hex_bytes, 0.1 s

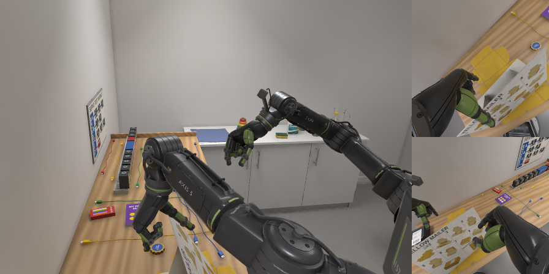R 96 360 772, -23 73 -65, -81 22 54, 13, tips 15 27 124, 15 66 126, 6 44 74, -10 40 66, -22 39 60. L -76 457 556, 48 87 4, 87 -49 7, 71, tips 15 12 123, 15 -105 124, 6 -44 75, -10 -40 67, -21 -39 60. Base. Camera 781, 1 35 94, 100 -3 0

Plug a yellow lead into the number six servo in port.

7FF85781581A8CB85FDBA800800800800800800800800800800800800800800800800800800800800800429800800800800800800800800800800800800800800800800800800
